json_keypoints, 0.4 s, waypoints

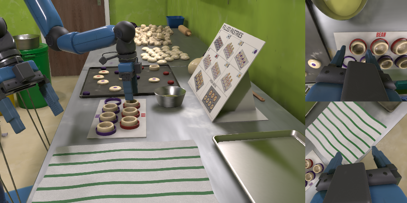R 395 -479 171, 50 -27 -82, -48 -88 0, 94. L 540 -9 55, 7 -1 -100, -12 -99 0, 63. Base. Camera 681 -1099 456, -5 93 -37, 100 5 -1
{"right": {"points": [334.9, -446.2, 269.6, 421.9, -428.8, 170.7, 367.3, -528.8, 170.7]}, "left": {"points": [531.1, -8.0, 174.8, 534.5, -50.4, 55.1, 544.9, 32.0, 55.0]}, "base": [0.0, 0.0, 0.000]}

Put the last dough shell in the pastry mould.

{"right": {"points": [334.9, -445.9, 269.8, 421.8, -428.4, 170.9, 367.2, -528.5, 170.9]}, "left": {"points": [549.2, 139.3, 208.8, 552.4, 96.9, 89.1, 562.8, 179.4, 89.0]}, "base": [0.0, -0.1, 0.000]}
